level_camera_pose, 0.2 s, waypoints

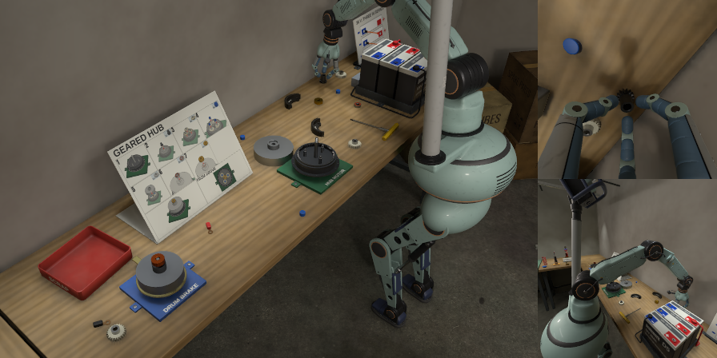R 219 1091 2028, -11 99 10, -78 -15 60, 30, tips 0 -23 147, 19 11 147, -20 12 147. Base. Camera 1133, -1 63 77, 100 1 0
R555773757489599510422485560030t500500500i500500500m500500500 B500500500

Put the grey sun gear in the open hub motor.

R555775757489599509421486560018t500506500i495497500m505497500 B501499500
